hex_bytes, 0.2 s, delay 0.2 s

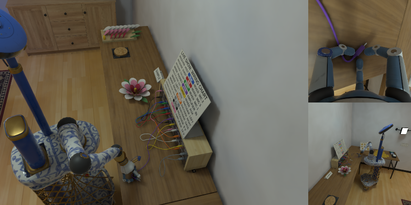R -42 1420 633, 47 83 -31, -14 -28 -95, 26, tips 0 -21 133, 18 10 133, -18 11 133. Base. Camera 1430, 4 74 67, 100 -5 0

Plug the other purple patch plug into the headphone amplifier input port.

7F87FB813800800800EC180081C8027D47DC80182C7E8802800800800
